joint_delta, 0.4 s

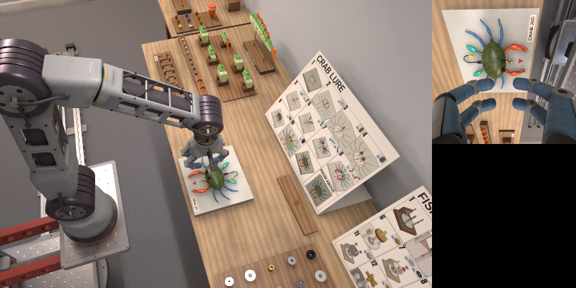R joints 6 2 122 11 57 167, 709 -2 99, 0 16 -99, -100 -1 0, 28, tips 18 -22 131, 18 21 131, -18 21 130, -18 -21 131. Torso joints 242. Camera 577 -514 929, 18 55 -82, 95 -30 1

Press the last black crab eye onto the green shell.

R500478462494560512517t500493501i500509500m500509500r500491500
